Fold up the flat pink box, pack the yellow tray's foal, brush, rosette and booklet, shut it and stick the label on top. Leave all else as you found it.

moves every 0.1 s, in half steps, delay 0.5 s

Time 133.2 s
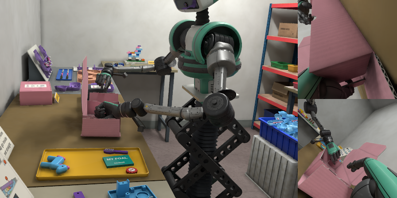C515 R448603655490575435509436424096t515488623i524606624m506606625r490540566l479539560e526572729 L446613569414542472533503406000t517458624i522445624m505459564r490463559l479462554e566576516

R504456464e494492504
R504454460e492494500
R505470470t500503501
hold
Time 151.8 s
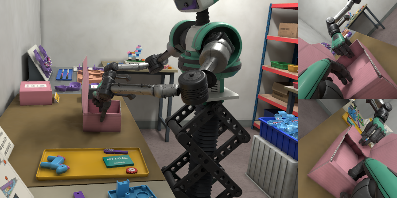C515 R452614631479597484511486402003t514529623i524547624m506547625r490543556l478542551e513569723 L455604579478593528510531405048t515496624i524434626m506432625r490460566l478461560e541556510

L499514488r500500497
L499516486l500499498
L499518484i499504499
L499522482r500499499
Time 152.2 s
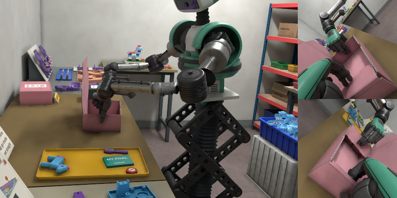C515 R452614631479597484511486402003t514529623i524547624m506548625r490543556l478542551e513569723 L455606577479595522510524404045t515493624i524433625m506435626r490460566l478461560e540555510

L499528482500498502500
L499534482500498502500
L499534484500498500500
L497534486500500498500
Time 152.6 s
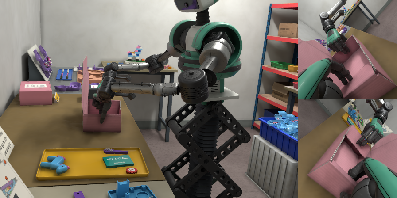C515 R452614631479596484511486402003t514529623i524547624m506548625r490543556l478542551e513569723 L455607576478595523510525404042t515488624i524431626m506432626r490460563l479460557e540555509

hold
hold
hold
hold
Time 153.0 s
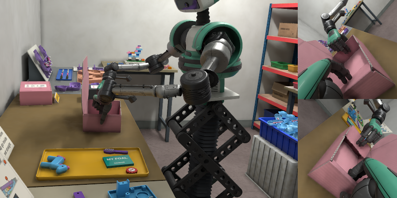C515 R452614631479596484511485402003t514529623i524547624m506548625r490543556l478542551e513569723 L456608575476594525510528405042t515485624i524428626m506428626r490459562l479460557e542556509

R496502498500500500500 L496504498500500500500
hold
R494504500
L498504496
Lm500506498
R498506504 L500508496
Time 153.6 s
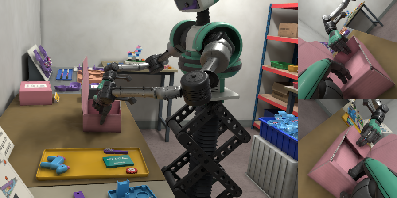C515 R452614631479596483511485402003t514529623i524547624m506548625r490543556l478542551e513569723 L456608575476593528509531405042t515485624i524428626m506428626r490459562l479460557e542557509

R498516506502500496500 L502520492494498496500
R498528510504500494500 L503534486490498496500
R498530510 L503536486
L503534488494500496500
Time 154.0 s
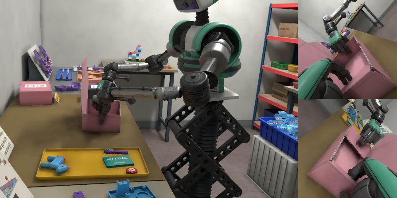C515 R451614630479596483511485402003t514530623i525548624m507548626r490543556l478542551e513569723 L455608575475593529509532406040t515487624i524432625m506432626r490459562l479460557e543557509

Lt500496500i500510499m500510498
Lt500494500m500509498
Lt500493500i499509499m500510498
Lt500492499i499510498m499510497r500501500l500500499
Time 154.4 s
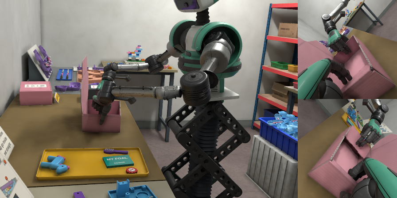C515 R451614630480597483511485402003t514530623i525548625m507549626r490543556l478542551e512569722 L455608574475593526510529405041t515486624i523430626m506430626r490459562l479460557e542557509

R496502500500500500500 L496502500500500500500t501492499i499510498m499511497
Lt501492499i499511498m499512497
Lt501490498i499509498m500510497r500500499l501500499
Lt501487497i499509498m500510497
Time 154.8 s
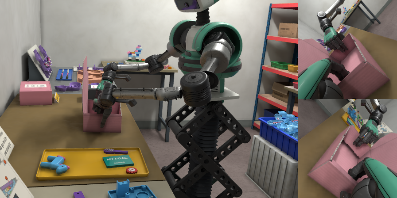C515 R452614630480597484511486402003t514531623i525548625m507549626r490543556l478542551e512569722 L456612574476594524510527404034t515483624i524434626m507436626r490458561l478460557e542557510

Lt501485496i498509497m499510496
Rt504526490i495489494 Lt501484496i498510497m499511495l500500499
L500502496504500500500t501483496i498511497m499512495r500500499
L500504492508498500500t502482496m499512495
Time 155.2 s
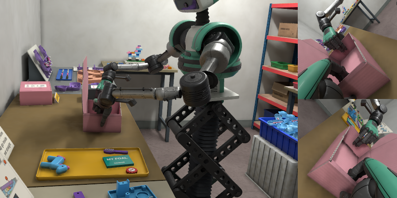C515 R451614630480597484511486402003t514530623i525548625m507549626r490543556l478542551e512570722 L456612574476594523509526404019t515476624i524442625m506443625r490459561l478460556e542557509

L500504490510498500500t502481495i497511496m498512494l500499499
L500504492508498498500
Lt502482494i497511495m498514492r500500499
Rt504525491i498487494 Lt503478494i497515495m499518492l501500499
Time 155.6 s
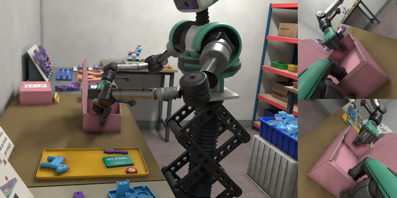C515 R451614630480597484511485402003t514530623i524548625m507549626r490543556l478542551e512569722 L456612574476594523509526404015t515475623i524445625m507445626r490458560l479460555e542557509

Lt503477493r500500499
Lt504476492i497514495m502517491
Rt503525491i496489495 Lt504476492r500500498l500500499
Lt504477492i496512495
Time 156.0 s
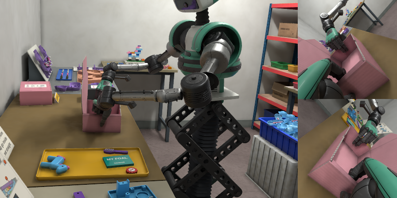C515 R451614630480597483511485402003t514531623i522549624m507549626r490543556l478542551e512569722 L456612573476593528510531405011t515472623i524446626m506446627r490458559l478459554e543558510

Rt502518494i498492496m498486492 L500506498500500500500t504481494i496510496m500513492l500499499
R498506502t502514496i501493497m498488494 L500514496t504485495i497508496m500511493l500499499
R498508502t502510498i501494498m499490495 L500520492498500498500t503488497i498507497m500510494r500500499
Rt501508498i500496498 L502528490496498498500t503491498i498506498m501509495
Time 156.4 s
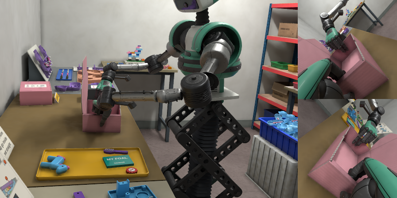C515 R451614630480597483511485402003t514530623i524549625m507549626r490543556l478542551e512569722 L456612573476593528510531405004t514470623i524451625m505451626r490457559l479459553e543558510

R498510502t500507498i500497499m497491495 Lt503493499i498505498m501509495
R498510502t500506499 L502528492t502494499m500508496
Rt500505499i500498499
Rm498492496 L502528490t501494499m500507496
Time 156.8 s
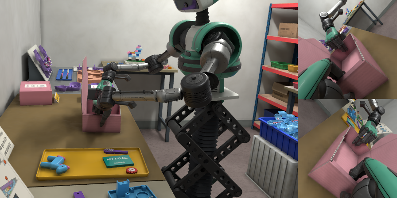C515 R451614630480596483511485402004t513530623i522549625m507549626r490543556l478542551e512569722 L456612573476593527510530405004t514470623i524451625m504451626r490457557l478458552e543558510

Rt500505499
Rt500504499 L502532490496502494500t502485496i497511496m499511494r500501501
L502536490488502495500t504475491i496515493m497516490
L504540490484500493500t504474490i496516493r500501500
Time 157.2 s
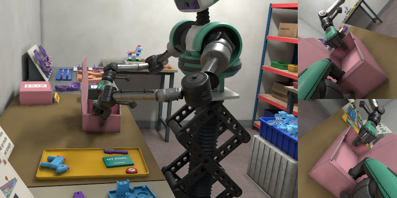C515 R451614630480596483511485402005t514530623i524550625m508550626r490543556l478542551e512570722 L456612572475594525511528405006t514470623i524449626m506450627r490456556l478458551e543558510

L504544490482500493500
L504544490486500493500i497516492
Rm499492496 Lm496518489
hold
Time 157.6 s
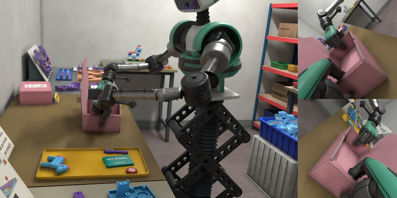C515 R452614630479596483511485402005t514530623i524550625m507550626r490543556l478542551e512570722 L455613572475594522511525404004t514469623i523450626m508450627r490456556l478458551e543558510

hold
R496506504t500502500i499499500m499495498 L504530492t502485495i497511495m497513493r500500501
R496506506502502496500t500501500i500499500m500499500 L502518494t500496499i499503499m499503499
R496504506t500499500i500501500m500501500 L500508496500502494500t500501500i500499500m501500500
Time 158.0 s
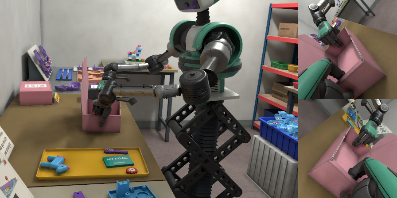C515 R452614630479596483511485402005t514530623i524550625m507550626r490543556l478542551e512570722 L455613572475596512511515402003t515466622i523449626m508448627r490457555l478458551e541556509

R498502508t500498500 L500498498t500502500i500499500m501499500
R500502506502500498500t500497500i500502499m500501499 L500496498500502496500t500502500i500499499m500499499
Rt500497500i500502499m500501499 Lt500503500i499499499m500499499r500500499
Rt500493500i500509500m500508499r500499502l500499501 Lt500507501i500490500m500493498r500501502l500501501
Rt501488501i501518500m500518499r500498504l500499504 Lt500513502i501483499m499484498r500502504l501502505
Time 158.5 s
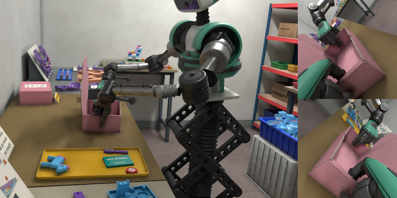C515 R451614630481597483510485402006t514530623i524551626m507551627r490543556l478542551e512570722 L455613572476596512511515402005t514467622i523447626m507447628r490456555l478458551e541556509

Rt501485501i500520500m499522498r500499504l500499503 Lt501517502i499485499m498482497r500502507l500501503
Rt501487501i499517500m499519499r500499508l501499505 Lt501517501i500484499m498482499r500501504l501502503
Rt501493500m499510500r500499508l501499504 Lt500510500i500491500m499490500r500500504l501502503
R500504500t501499500m500503501r500499508l501499504 Lt500503500r500500502
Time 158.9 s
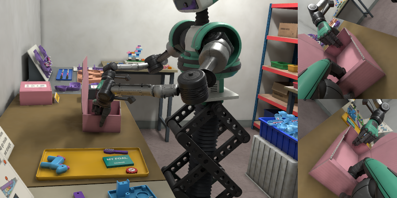C515 R451614631481597484510486402013t513526623i524555625m507555626r490543556l478541551e512569723 L455613571478597512510515402012t514470622i523443626m508443628r490456556l478458551e541556509

Rt500502500r500500506l500500502 Lt500498500r500500502
Rt500504500l500500501 Lt500496500r500500503l500500501
Rt500504500 Lt500496500m500501500l500500501
Rr499500502 Lr499501503
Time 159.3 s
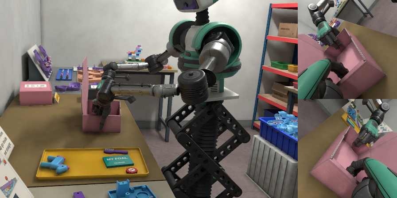C515 R451614631481597484510486402053t514510624i524577625m507579625r490541562l478540556e512569723 L456612571478597512510515402051t515489624i523423625m506422625r490459562l479461555e541555509

R500494500 L498486500r499501503l500499501
R500470502r499500501 L498454498e500476490
R500440502 L500422494500498500500r500500501l500499501
R500418500r501500498 L504402490r500500499
R503418514498502502500 L511414469498488498500
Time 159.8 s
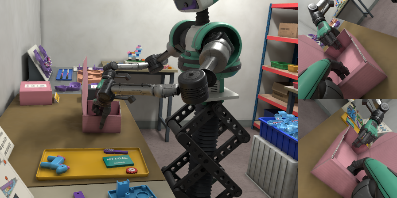C515 R451613631481597484510486402051t515513624i524579625m507580626r490540568l479539559e513569723 L456612571478597512510515402052t515487624i524421625m506420625r490459565l479462558e541555509

R504428538492506504500r500500498 L517448435498474496500
R509450562484508509500 L520480411498466496500
R510472580480510511500r500500499 L514496405498462496500
R510486590478510511500 L502500408498460496500
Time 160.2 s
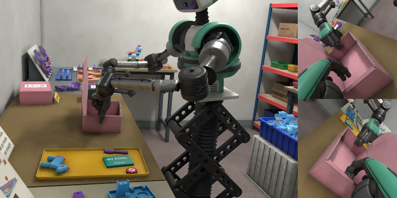C515 R451607632481597484510486401050t515514624i524579625m507580626r489540569l479539559e512567724 L455604571478597512511515402050t515486624i524421625m506421625r490460567l478461559e541551507

R510492596476512511500e579414572 L486502411498460494500
R507496574482510511500e557412553 L472502413496462494500e512482493
R502498536e523448523 L466504415496462496500
L462502416496460496500
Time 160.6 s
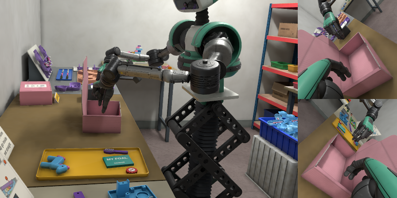C515 R452594637478596481507482402050t515514624i524579625m507580626r490540567l479539559e516560732 L458592561478597508523513404050t515486624i524421625m506421625r490460567l478461560e550544502

L462504416496462496500
L460502418496462496500
L460502418496460496500
L460504420496460496500
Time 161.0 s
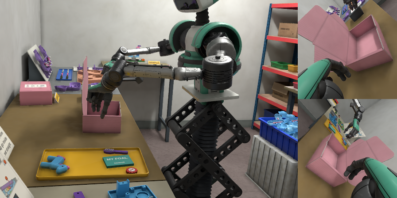C515 R454590655469590469501467405050t515514624i524579625m507580626r490540567l479539559e531544746 L457591542480598501550511414050t515486624i524421625m506421625r490460566l478461560e557540499

L460502418496462498500
L460502416496462498500
L460502416496460496500
L460502418496460496500
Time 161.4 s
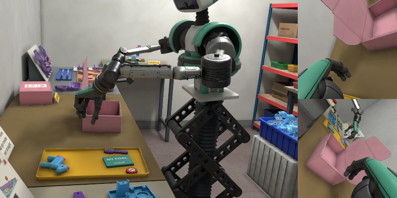C515 R453590657467589468501466406050t515514624i524579625m507580626r490540567l479539559e531543747 L449592521484599493574507434050t515486624i524421625m506421625r490460566l478461560e555539499

L460502418496462496500
L469502435496470498500
L483502469
L496500494496496500500
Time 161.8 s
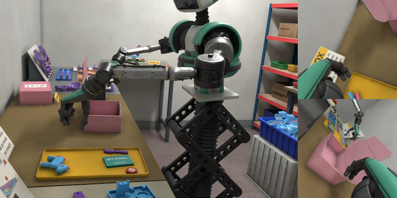C515 R454590657467589468501466406050t515514624i524579625m507580626r490540566l479539559e531543747 L441592503490599488590504457050t515486624i524421625m506421625r490460566l478461560e550540501

L500498502498500500500
hold
hold
Lt500501500i500498500
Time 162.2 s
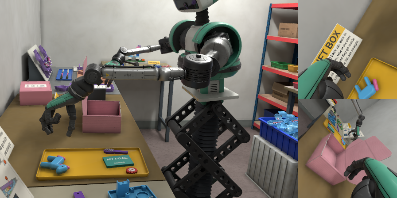C515 R453590657467589468501466406050t515514624i524579625m507580626r490540567l479539559e531543747 L433593487497599485598501482050t515486624i524421625m506421625r490460566l478461560e541541504

Lt500506501i498492501m499509497
Lt500516501i495486501m499526481
Lt500521499i494480499m500532462
R500500500 Lt500519498i494482498m501523458
